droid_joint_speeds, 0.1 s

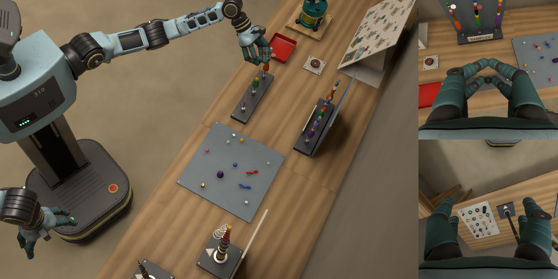R joints 129 33 -111 81 -59 97 134, 499 -172 1132, 0 0 -100, 0 100 0, 112, tips 19 -66 131, 19 66 131, -19 66 131, -19 -66 131. L joints -2 65 54 68 68 -83 55, 403 741 1031, 70 11 -71, 16 -99 0, 0, tips 19 6 130, 19 -7 130, -19 -13 131, -19 12 132. Torso joints 665. Base. Camera 966 -86 2239, -32 34 -88, 66 75 5

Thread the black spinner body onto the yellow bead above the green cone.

[0.00, 0.00, 0.00, 0.00, 0.00, 0.00, 0.00, 0.00, 0.000, 0.000, 0.000, 0.000, 0.000, 0.000, 0.000, 0.000, 0.000, 0.000, 0.000, 0.000, 0.05, 0.03, -0.11, -0.06, 0.03, 0.07, 0.00, 1.00, 0.000, 0.000, 0.000, 0.000, 0.000, 0.000, 0.000, 0.000, 0.000, 0.000, 0.000, 0.000, 0.000, 0.000, 0.000, 0.00]
